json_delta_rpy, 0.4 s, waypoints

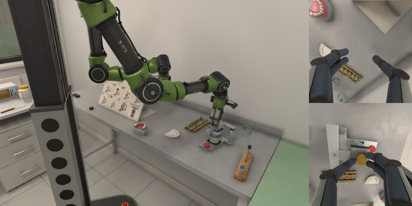R 628 -88 129, -6 -5 -100, -78 -62 8, 23, tips 0 -20 145, 12 20 146, -12 19 147. L 439 224 161, 0 0 -100, 34 94 0, 56, tips 0 37 146, 12 -36 146, -12 -36 147. Base. Camera 111 -877 639, 22 88 -41, 97 -24 0

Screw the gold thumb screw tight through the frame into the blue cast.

{"right": {"position": {"x": -1.9, "y": 0.2, "z": 1.2}, "rotation": {"roll": 0.2, "pitch": -0.1, "yaw": 53.4}, "grip": 0.25, "thumb": {"thumb_x": 0.0, "thumb_y": -4.7, "thumb_z": -0.1}, "index": {"index_x": 0.0, "index_y": 3.5, "index_z": 0.3}, "middle": {"middle_x": 0.0, "middle_y": 4.5, "middle_z": 0.1}}, "left": {"position": {"x": -0.2, "y": -0.1, "z": 0.1}, "grip": 0.45, "thumb": {"thumb_x": 0.0, "thumb_y": -0.2, "thumb_z": 0.0}, "index": {"index_x": 0.0, "index_y": -1.0, "index_z": -0.2}, "middle": {"middle_x": 0.0, "middle_y": -0.5, "middle_z": 0.0}}, "base": {"forward": 0.0, "left": 0.2, "turn_left": 0.0}}
